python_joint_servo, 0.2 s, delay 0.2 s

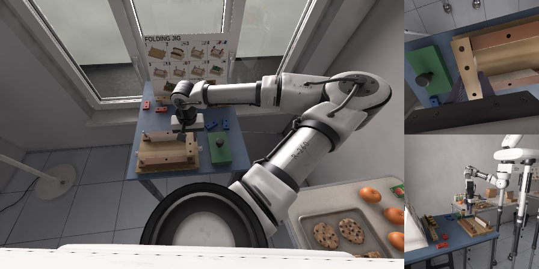R joints 55 106 -98 132 -83 74 69, 591 60 92, 0 0 -100, -11 99 0, 32. Torso joints 617. Base. Head 1 55. Camera 242 2 618, 58 1 -82, 2 -100 0
arm.servo_j([0.964, 1.847, -1.703, 2.308, -1.451, 1.293, 1.198])
arm.gripper.move(0.032)
torso.move(0.617)
base.move(0.000, 0.000, 0.000)
head.move(0.022, 0.958)

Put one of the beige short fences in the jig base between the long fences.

arm.servo_j([0.958, 1.837, -1.725, 2.309, -1.473, 1.283, 1.205])
arm.gripper.move(0.018)
